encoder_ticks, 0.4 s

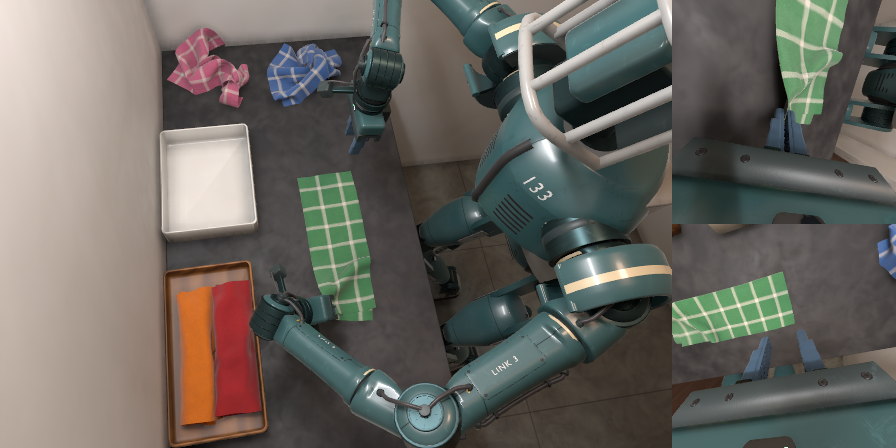R joints 99 63 -96 139 85 -85 76, 332 -209 168, 16 1 -99, 1 -100 -1, 37. L joints 81 26 -105 74 -60 83 -48, 424 102 35, -52 -21 -83, -85 6 52, 3. Torso joints 324. Camera 511 372 1063, -12 -40 -91, -99 15 6
3178,2765,951,3633,3020,1076,2914,37,2972,2343,857,2886,1362,2996,1498,3,324

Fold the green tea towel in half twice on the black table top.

3178,2765,951,3633,3020,1076,2914,37,2965,2334,858,2849,1356,3001,1472,5,324
